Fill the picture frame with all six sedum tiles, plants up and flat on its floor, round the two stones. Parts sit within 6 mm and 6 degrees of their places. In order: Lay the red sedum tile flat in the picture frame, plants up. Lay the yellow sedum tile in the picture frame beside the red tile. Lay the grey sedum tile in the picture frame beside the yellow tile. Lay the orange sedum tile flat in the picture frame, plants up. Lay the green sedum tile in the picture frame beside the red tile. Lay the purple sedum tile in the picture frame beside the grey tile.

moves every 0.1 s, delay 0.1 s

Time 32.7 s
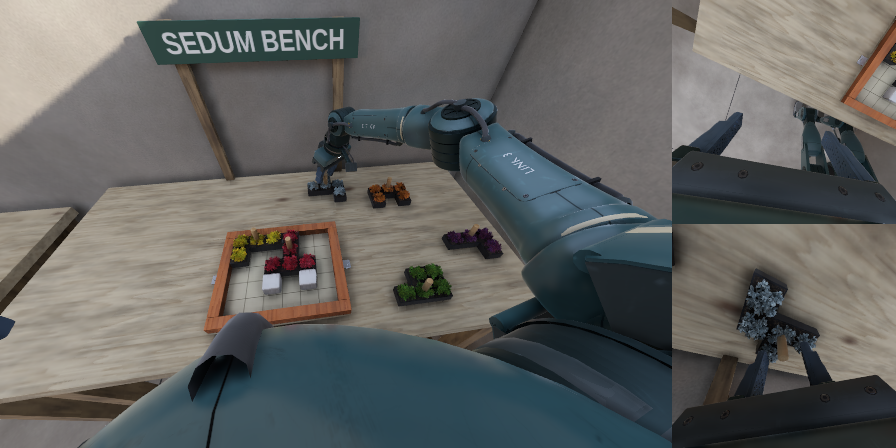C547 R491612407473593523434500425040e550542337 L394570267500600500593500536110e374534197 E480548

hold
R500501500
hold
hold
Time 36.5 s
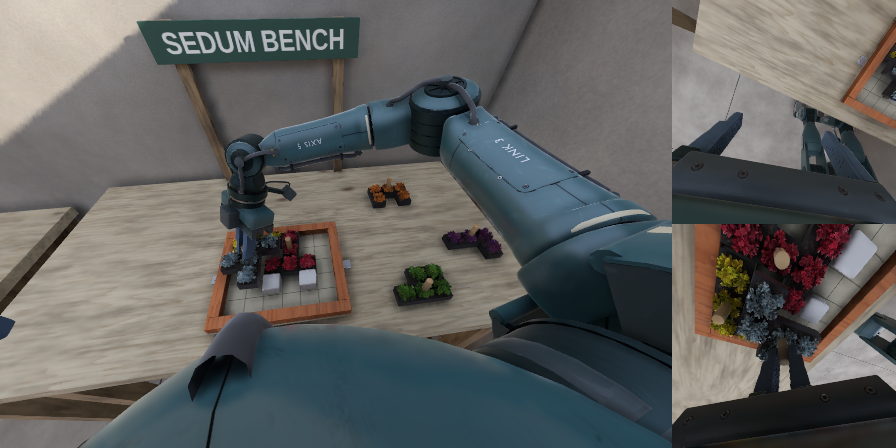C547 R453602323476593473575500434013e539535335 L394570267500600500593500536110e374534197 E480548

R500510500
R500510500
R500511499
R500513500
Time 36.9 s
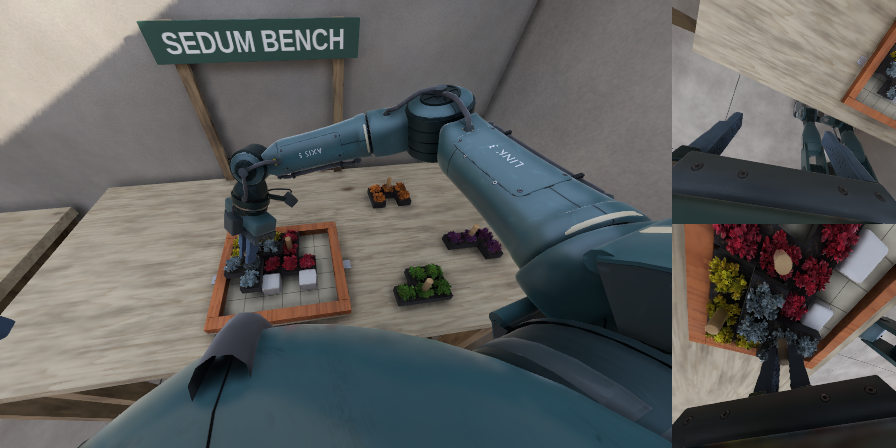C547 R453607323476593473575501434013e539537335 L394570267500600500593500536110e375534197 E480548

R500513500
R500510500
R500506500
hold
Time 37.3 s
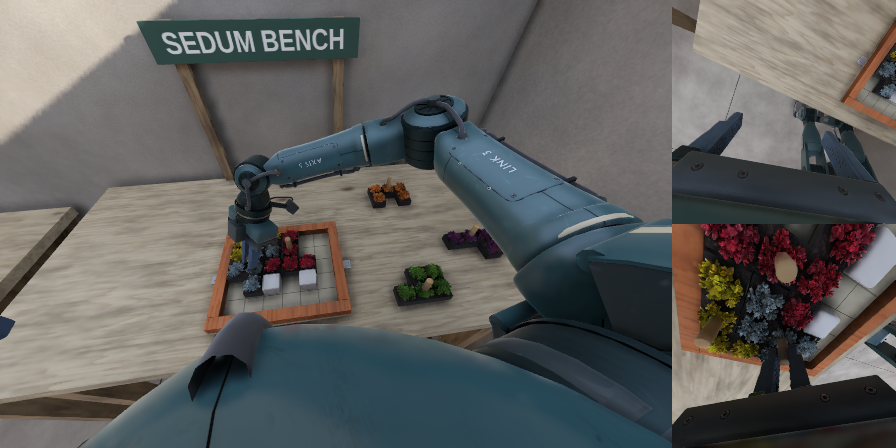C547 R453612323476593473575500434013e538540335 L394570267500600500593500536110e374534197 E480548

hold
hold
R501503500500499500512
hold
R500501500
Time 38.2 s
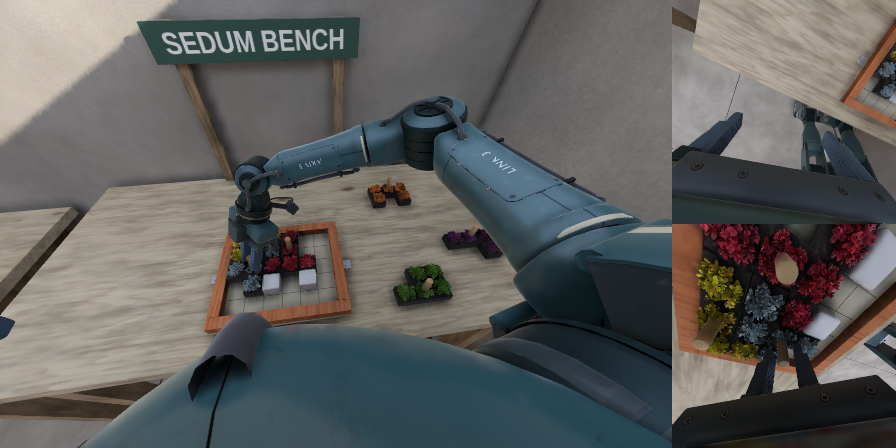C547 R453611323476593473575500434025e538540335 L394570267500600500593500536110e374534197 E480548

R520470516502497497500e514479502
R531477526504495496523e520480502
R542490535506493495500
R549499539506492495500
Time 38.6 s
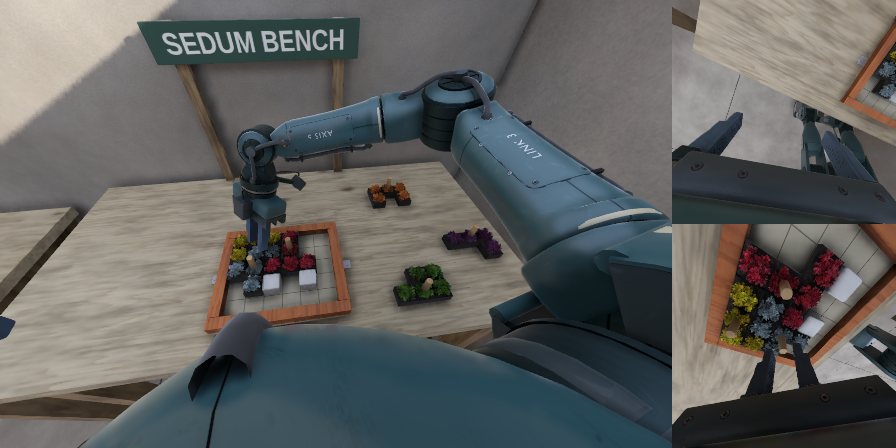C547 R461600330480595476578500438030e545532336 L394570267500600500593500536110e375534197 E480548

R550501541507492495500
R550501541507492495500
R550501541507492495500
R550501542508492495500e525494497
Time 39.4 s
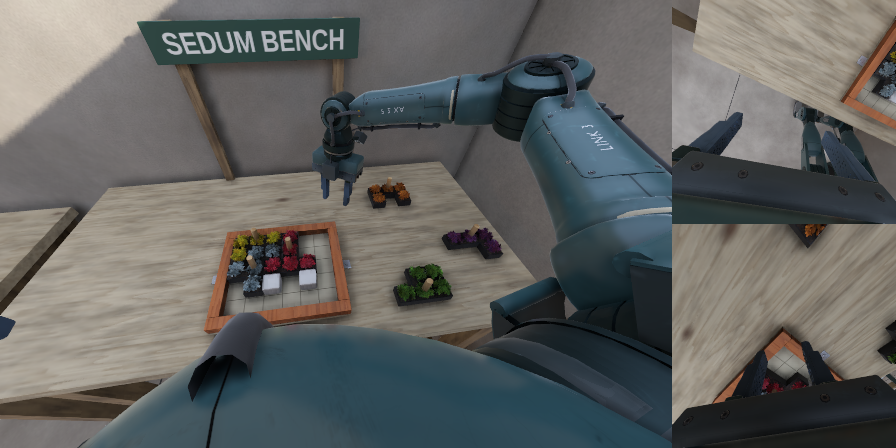C547 R505600367497600495591500459048e571529335 L394570267500600500593500536110e375534197 E480548

R549500541508492496500
R549501541508492497500
R549503542509492497500
R545507539508493497500
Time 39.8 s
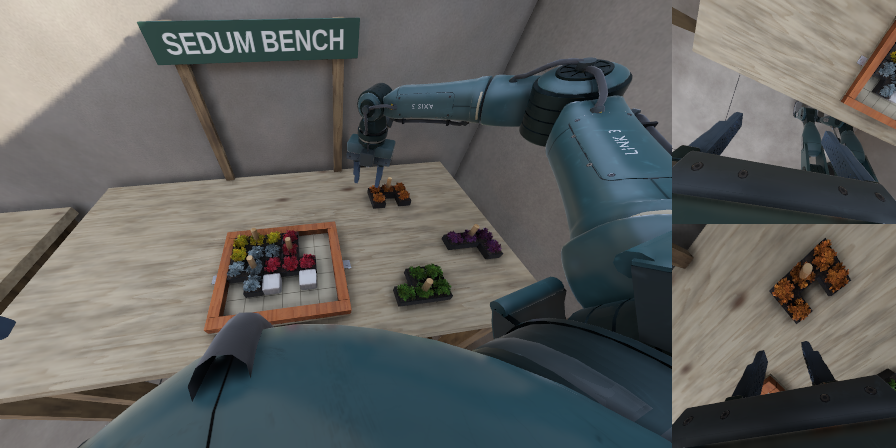C547 R526600386502600507595500470048e580530333 L394570267500600500593500536110e375534197 E480548

R538512533507493498500
R528516524505495499500
R515518513503498499500
R505517505502499499500e498503500
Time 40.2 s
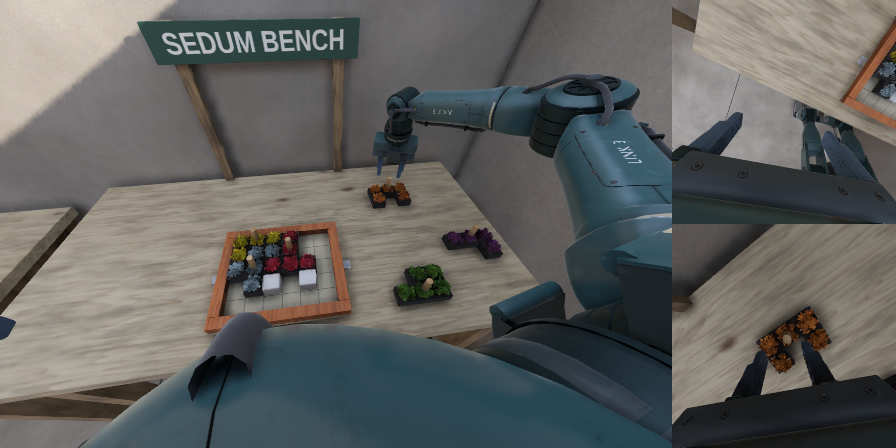C547 R543605401503598517598500480048e584534332 L394570267500600500593500536110e374534197 E480548

R501514501
R500508500
R500504500
R500502500
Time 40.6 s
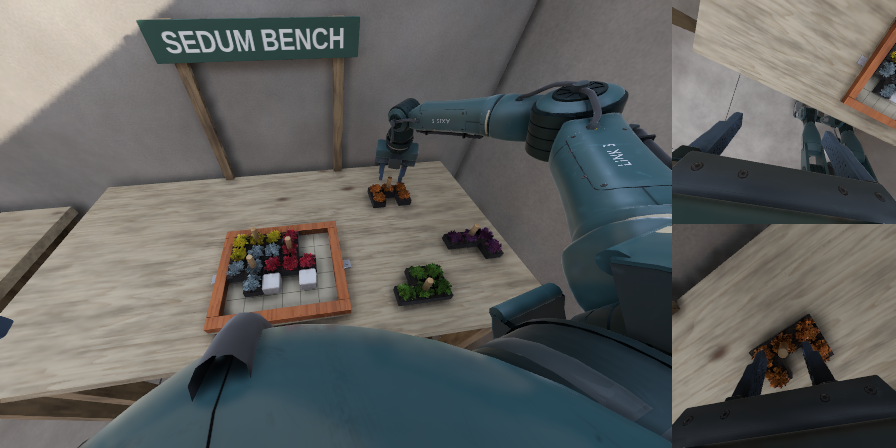C547 R545610403504598519598500480048e583535332 L394569267500600500593500536110e375534197 E480548

hold
hold
hold
R500504501500500500482
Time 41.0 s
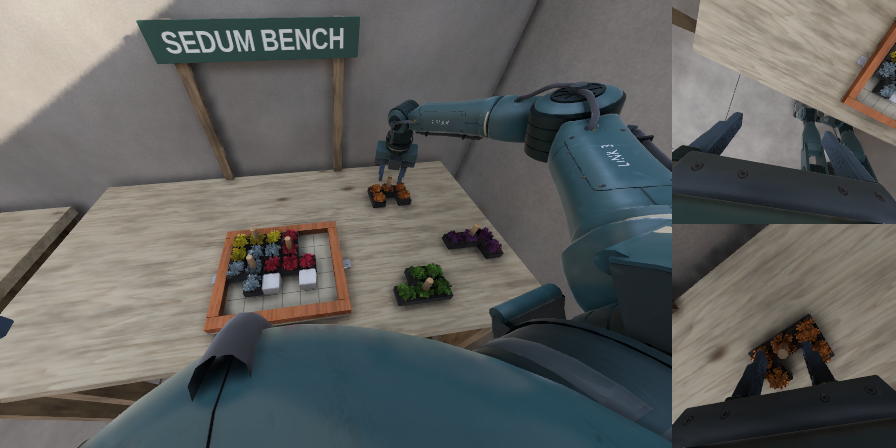C547 R545610403504598519598500480048e583536332 L394569267500600500593500536110e374534197 E480548

R499508502500500500460
R499508502500500500460
R500506501500500500464
hold
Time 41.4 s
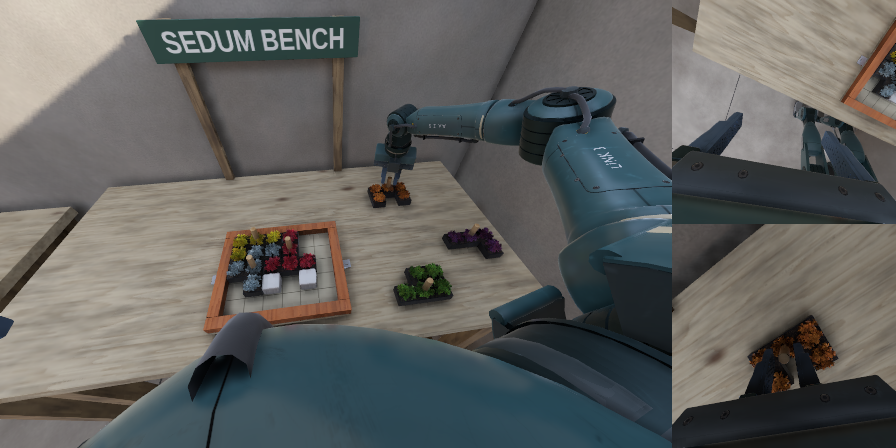C547 R544613403504598519598500480022e581537333 L394569267500600500593500536110e374534197 E480548

hold
hold
R499488500500501500500
R498476498500503500500
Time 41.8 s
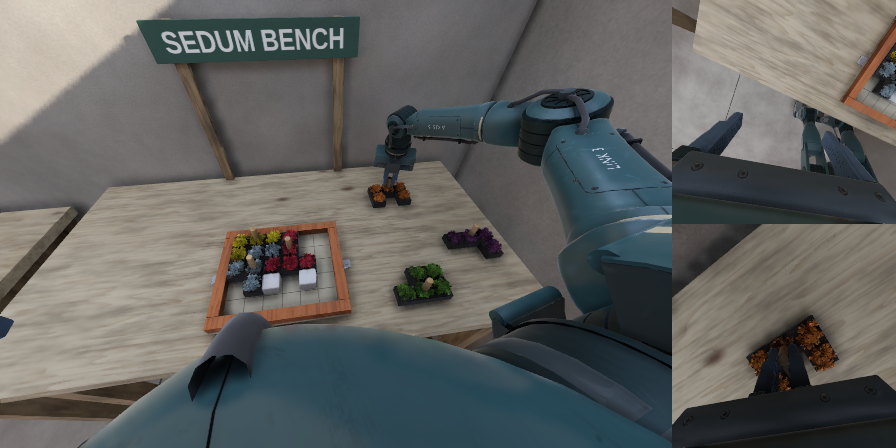C547 R544613403504598519598500480013e581537333 L394569267500600500593500536110e374534197 E480548

R494465490500510500500
R489462480500519500500
R483471471500528500500
R479485465500534500500
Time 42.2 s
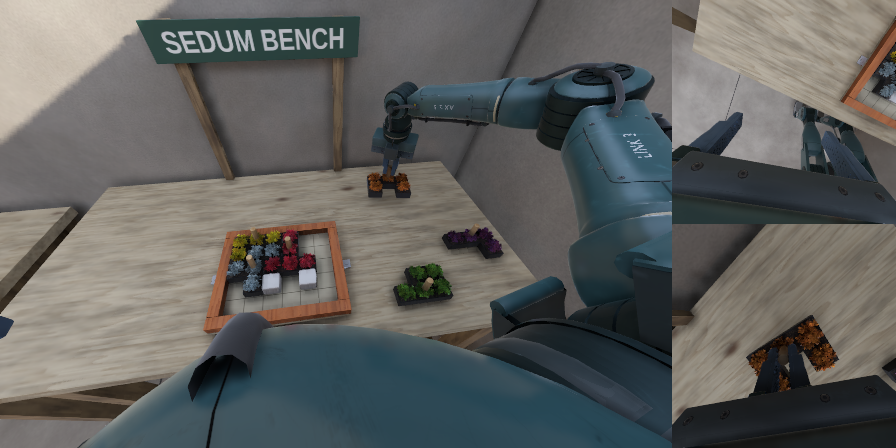C547 R541599397508598518592500460013e584530332 L394569267500600500593500536110e374534197 E480548

R477495461499537500500
R477499460499538501500
R476499460500538500500e489491503
R476499460500538500500e488491503
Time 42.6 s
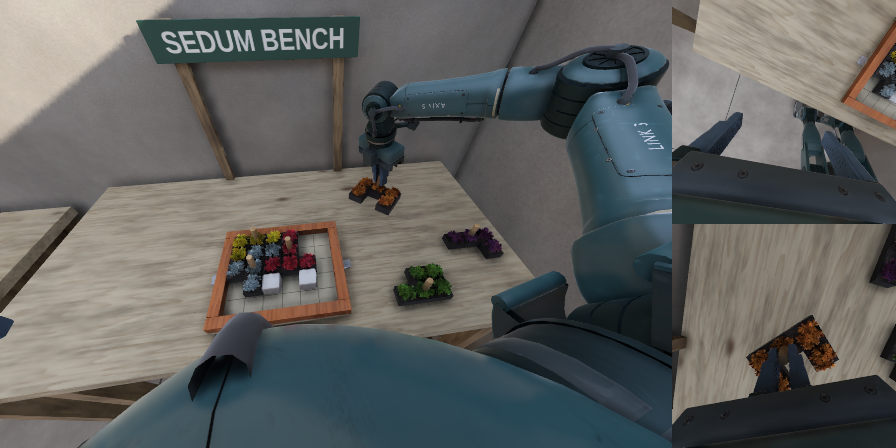C547 R531597380516598511556500417013e583526331 L394569267500600500593500536110e374534197 E480548

R476500460500539500500e489495503
R477500460499539500500e489497503
R476499460499538500500e488496503
R476499460500538500500e490496502
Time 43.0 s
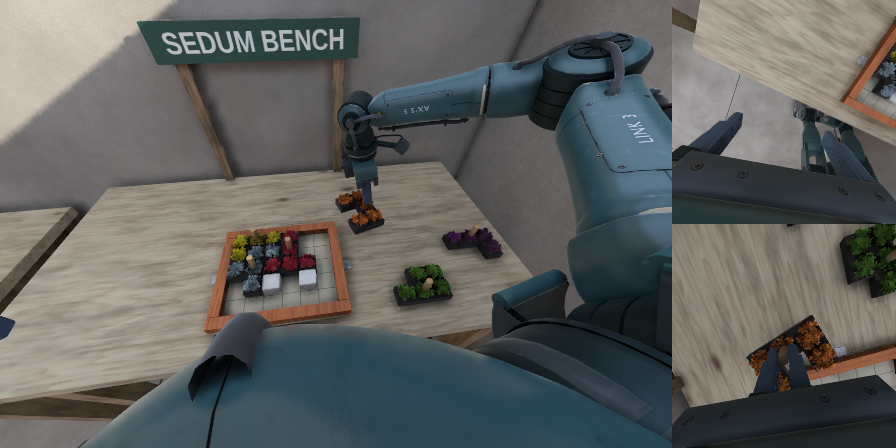C547 R521597362519598500501500400013e577524333 L394570267500600500593500536110e374534197 E480548

R475499460500538500500e489496502
R475499460500538500500e489496502
R474499460500538500500e489496502
R474499460500539500500e488497502
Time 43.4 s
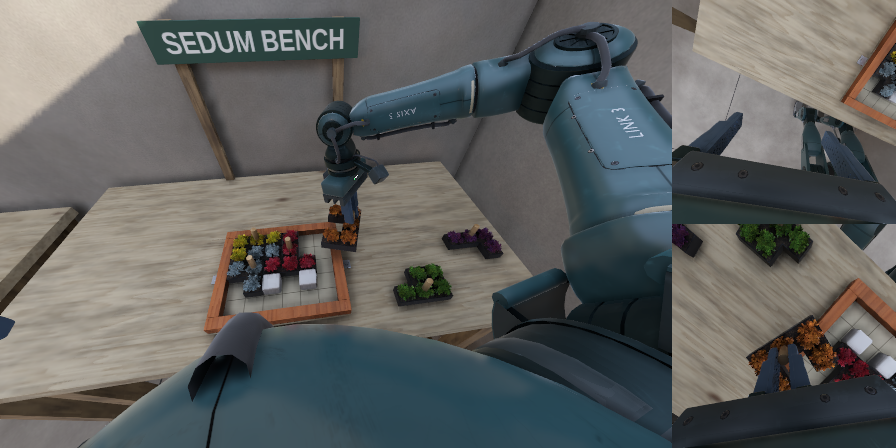C547 R511597344516598490446500416013e572522334 L394570267500600500593500536110e374534197 E480548

R475499461499539500500e489495501
R475499461499538500500
R474499461500538500500
R474499461500538500500
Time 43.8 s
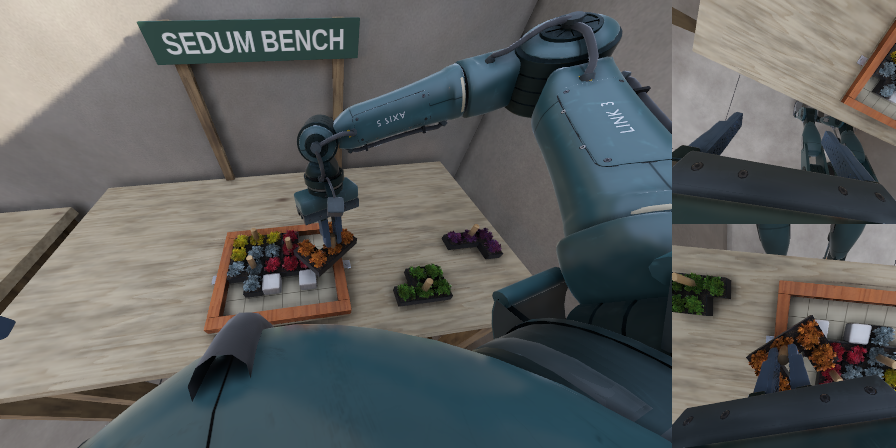C547 R499597326508598482409500459013e567520334 L394570267500600500593500536110e374534197 E480548

R476500463500536500500
R478500467500533500500
R484502476499525500500e485491498
R490505485499516500500e489495499
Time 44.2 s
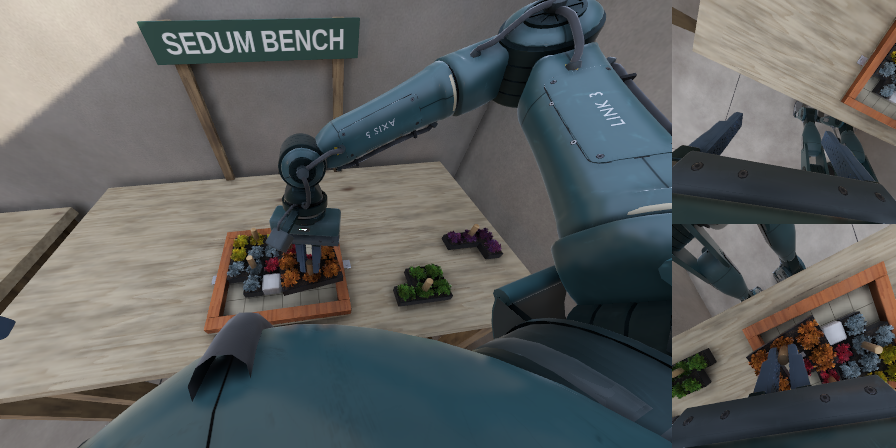C547 R489597310498598481400500510013e560517334 L394570267500600500593500536110e374534197 E480548

R495507494
R499508499500502500500
R500506500
hold
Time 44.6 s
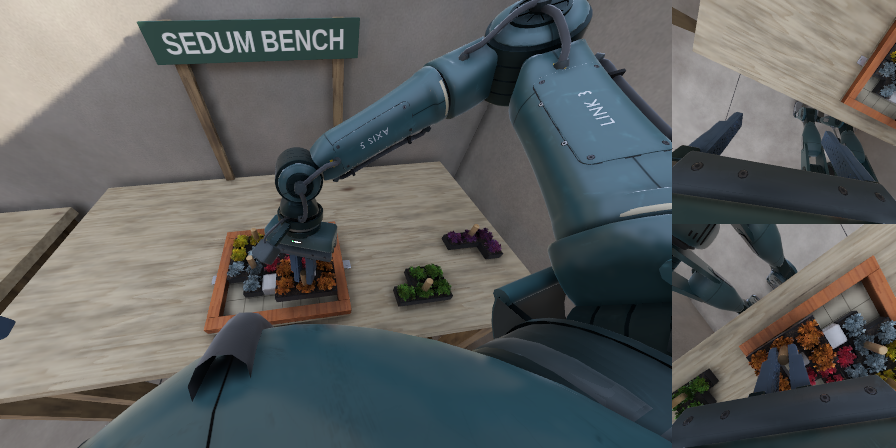C547 R488601308496598481402500520013e556516334 L394570267500600500593500536110e374534197 E480548

R500500500
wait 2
R500503501
R501506502500499500500
R501508502
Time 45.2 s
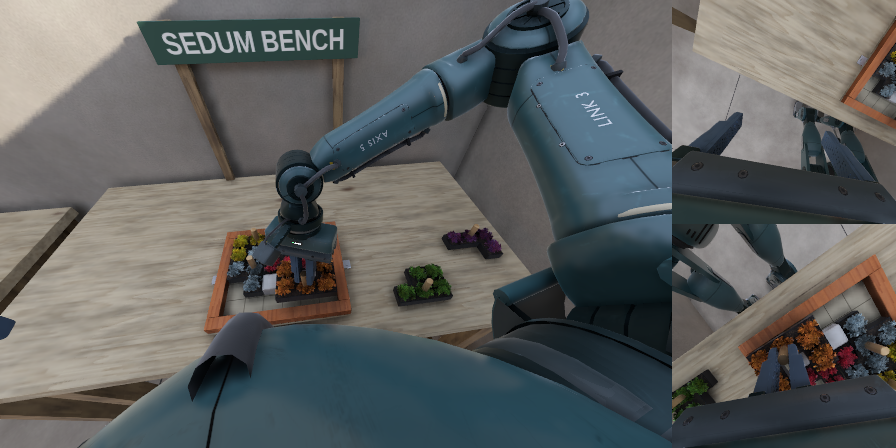C547 R488602308496598481402500520013e556517334 L394570267500600500593500536110e374534197 E480548

R500509501
R500511500
R500511500
R500511500
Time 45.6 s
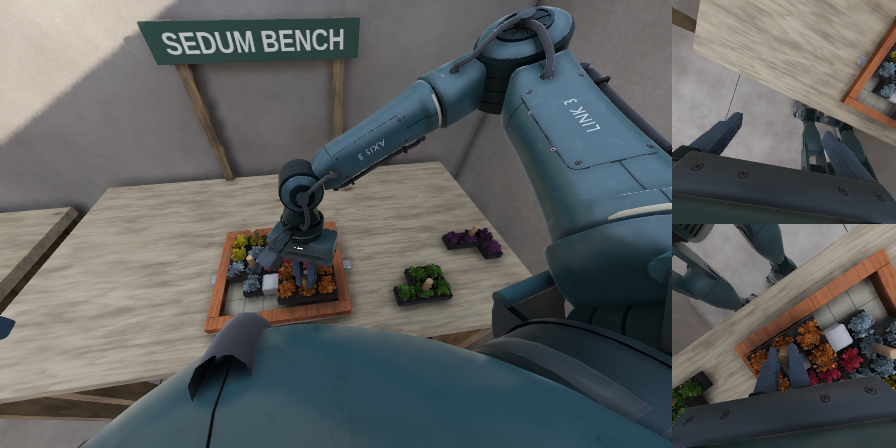C547 R488606308496598481402500519013e555519335 L394570267500600500593500536110e374534197 E480548

R500512500
R501512499
R500511500
R500506500
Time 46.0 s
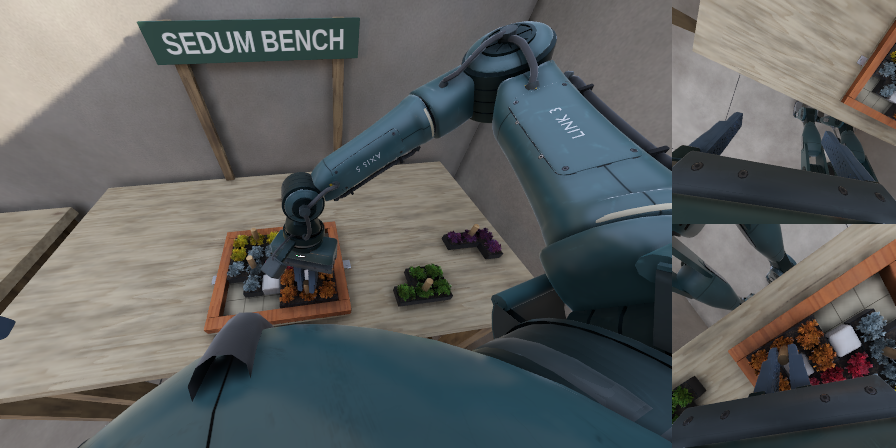C547 R488611308496598481402500519013e554522335 L394570267500600500593500536110e375534197 E480548

hold
hold
R500501500500500500512
hold
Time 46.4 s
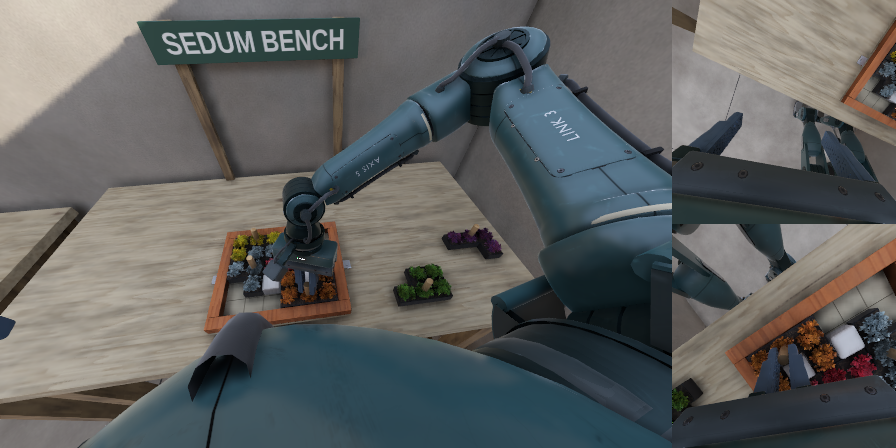C547 R488613308496598481402500519013e553523336 L394570267500600500593500536110e375534197 E480548

hold
hold
R500495500
R500485500
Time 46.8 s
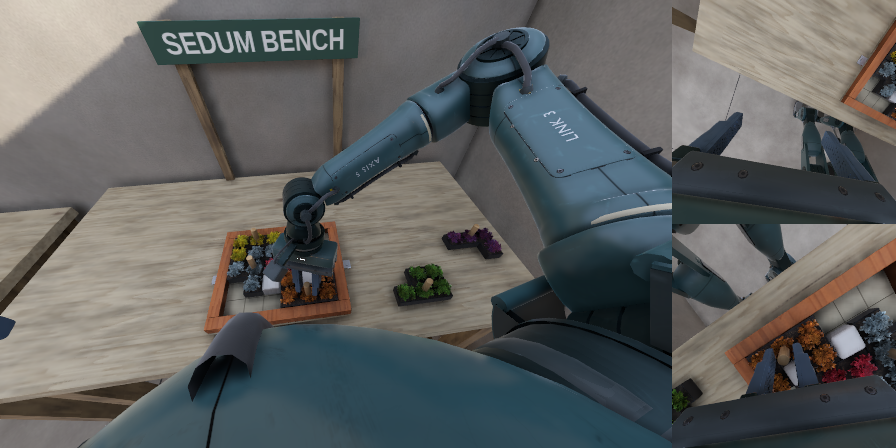C547 R488613308496598481402500519025e553523336 L394570267500600500593500536110e374534197 E480548

R500478500
R501477500
R506483500500502500523
R514492501499505500500
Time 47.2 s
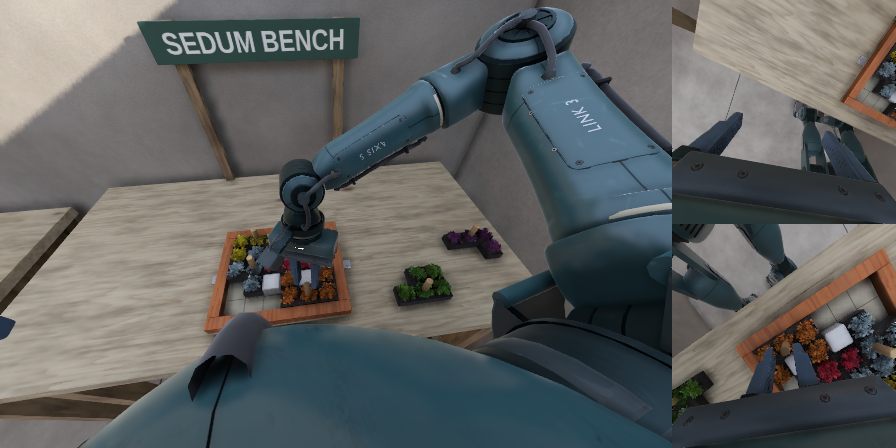C547 R488604308496598481402500520025e556519335 L394570267500600500593500536110e375534197 E480548

R527498501497510500500
R541500502497514501500
R549500502497517501500e560500486
R551499502496518501500e567509479
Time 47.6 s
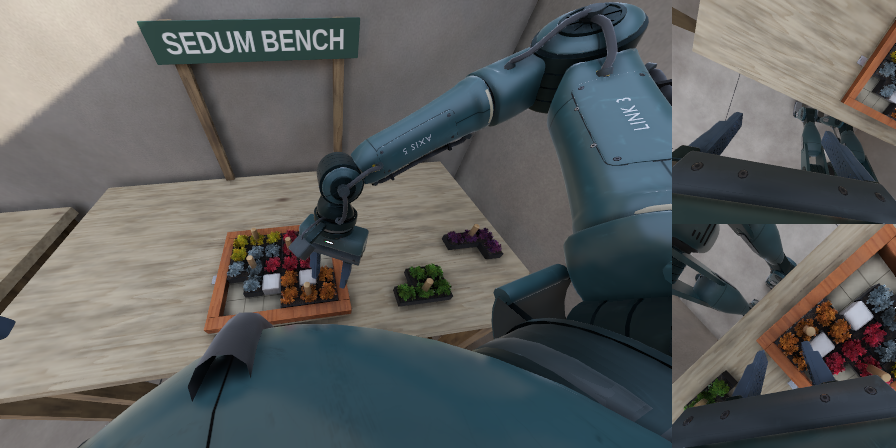C547 R503603309491597479407500536048e571518333 L394570267500600500593500536110e375534197 E480548

R550499502496518502500e573521471
R551500502497518502500e575530460
R552500502497518502500e570533449
R552501503497518501500e561534441
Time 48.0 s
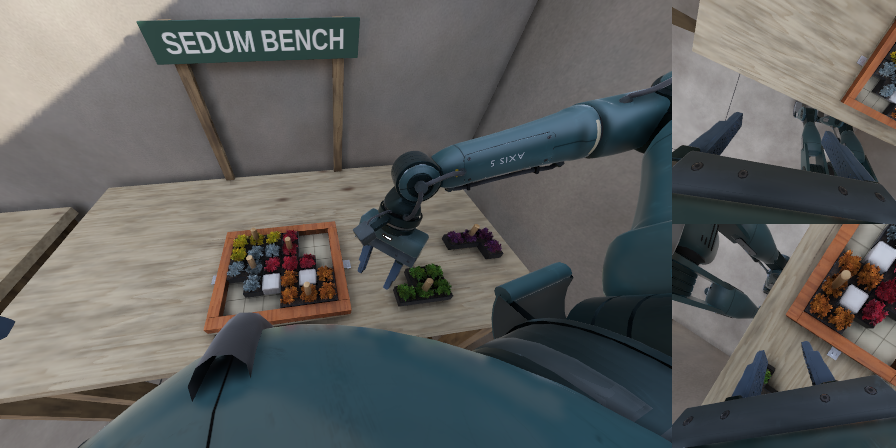C547 R525602310482596477421499561048e603526320 L394570267500600500593500536110e374534197 E480548

R551503503497517501500
R549506503497517502500
R540509502498514502500
R527514502499509501500
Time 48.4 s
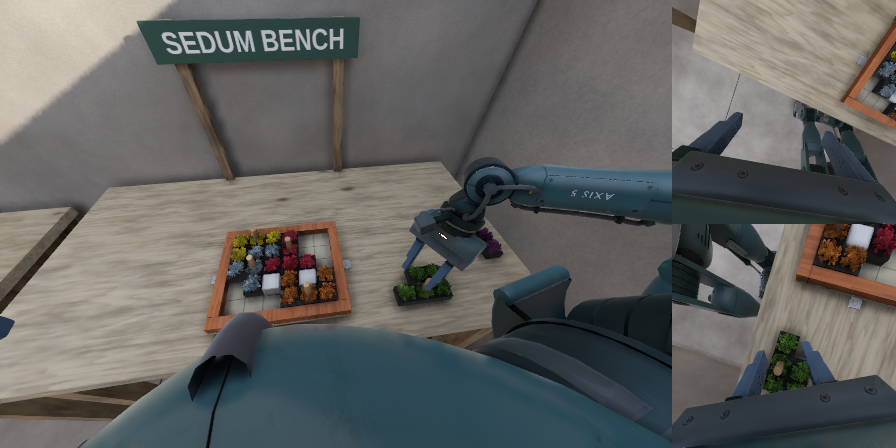C547 R546604312472594479439500580048e626540292 L394570267500600500593500536110e374534197 E480548

R515515502500505500500
R506512501
R501508501
R500505501
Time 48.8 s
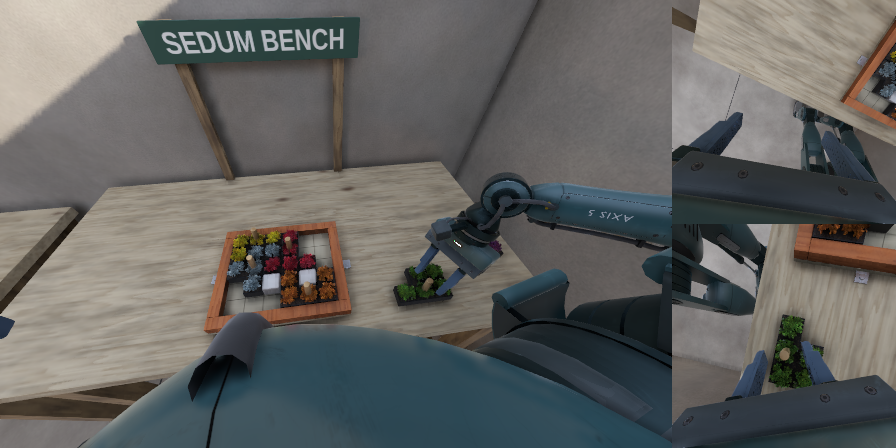C547 R552610312470593481445499583048e630543282 L394570267500600500593500536110e374534197 E480548

R500502500
hold
hold
hold
R500504500499500500482
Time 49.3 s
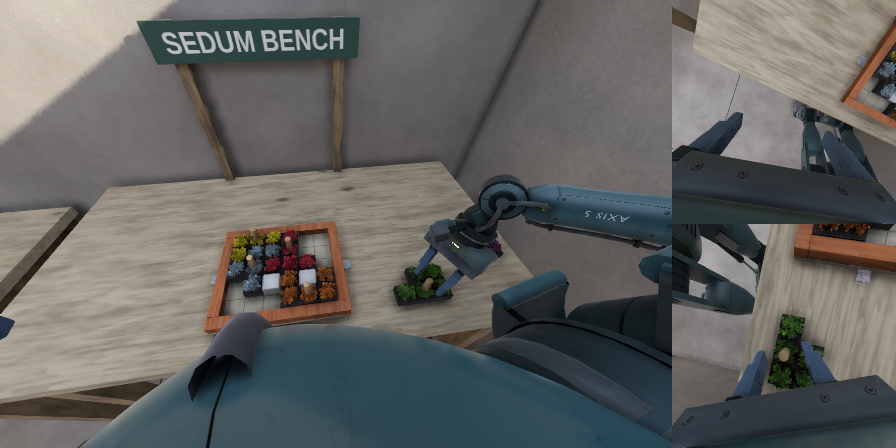C547 R552611312470593481445500583048e630543283 L394570267500600500593500536110e374534197 E480548

R500508500499500500460
R500509500500500500460
R500506500500500500466
R500503499
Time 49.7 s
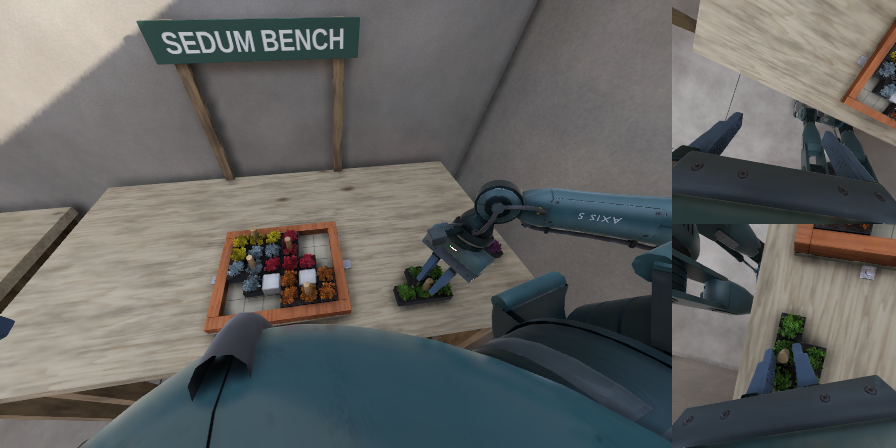C547 R552614312470593480445500583020e630543284 L394570267500600500593500536110e374534197 E480548

hold
hold
R499490500500499499500
R497477501500497499500
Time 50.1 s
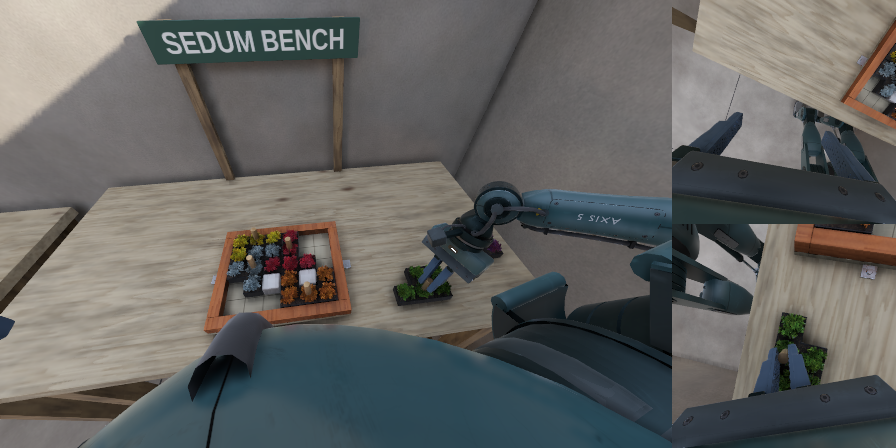C547 R552614312470593479444501583013e630543284 L394570267500600500593500536110e374534197 E480548

R487466506501491500500
R477463511500483501500
R467472517500474500500
R459485521500468500500
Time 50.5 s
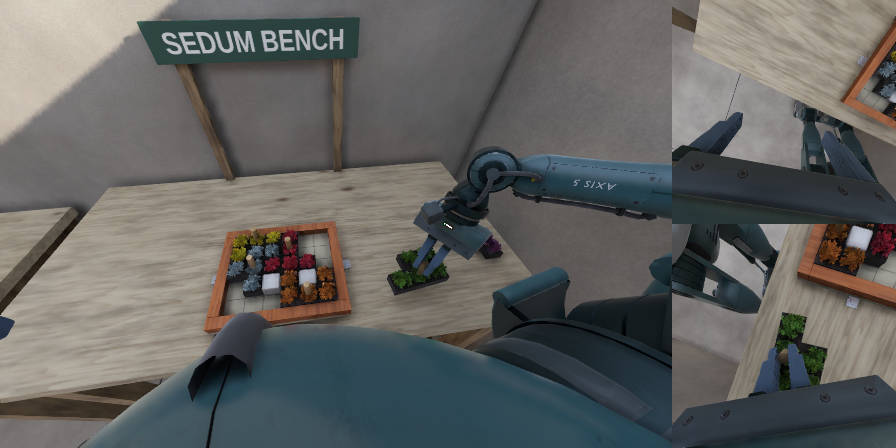C547 R545599315475593475429500571013e626540292 L394570267500600500593500536110e374534197 E480548

R455494522500466500500
R455499522500466501500
R455500522501465501500
R455500522501465501500
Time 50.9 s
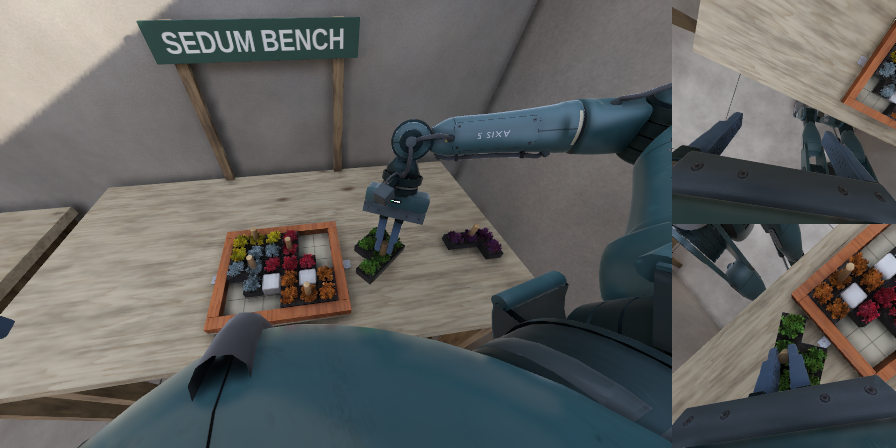C547 R525597325491593465403501526013e604530320 L394570267500600500593500536110e374534197 E480548

R455501523501465501500e433496532
R456501523500466501500e433497524
R458500523501467500500
R462501521501470500500
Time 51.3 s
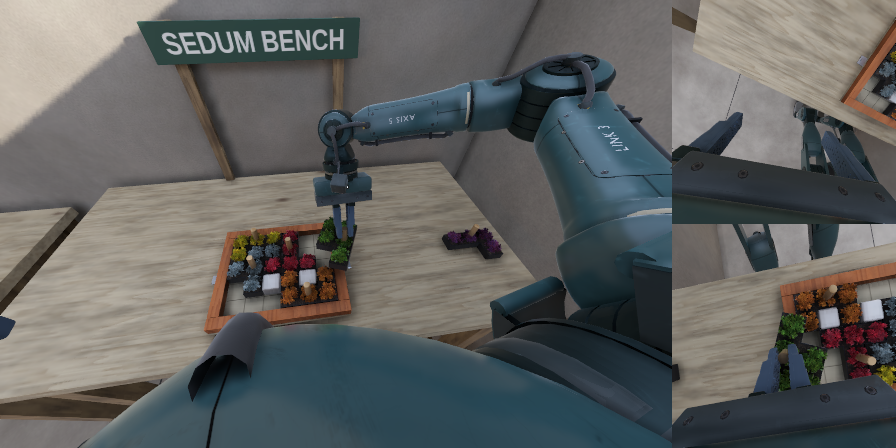C547 R505597334510593465404500473013e574529334 L394570267500600500593500536110e375534197 E480548

R472504516501478501500
R483506510501486501500
R493507505500493500500
R498508502500498500500
